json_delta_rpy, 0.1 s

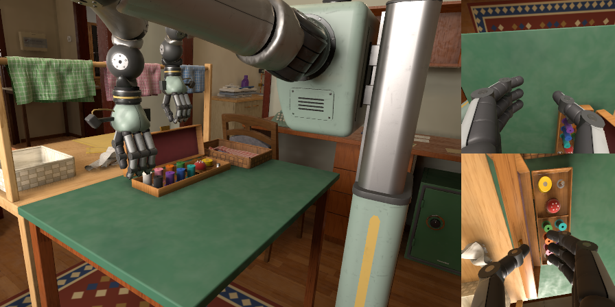R 585 -33 206, -7 0 -100, -99 11 7, 30, tips 0 -24 145, 23 23 146, 0 24 146, -23 23 146. L 396 342 158, 1 -1 -100, 98 -18 1, 49, tips 0 34 145, 23 -32 147, 0 -32 147, -23 -32 147. Base. Camera -148 809 389, 49 -83 -27, -85 -52 4

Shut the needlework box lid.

{"right": {"position": {"x": 12.7, "y": 4.7, "z": 1.1}, "rotation": {"roll": 0.4, "pitch": 1.1, "yaw": 0.4}, "grip": 0.21, "thumb": {"thumb_x": 0.0, "thumb_y": -5.1, "thumb_z": 2.1}, "index": {"index_x": 0.0, "index_y": 1.4, "index_z": 0.0}}}
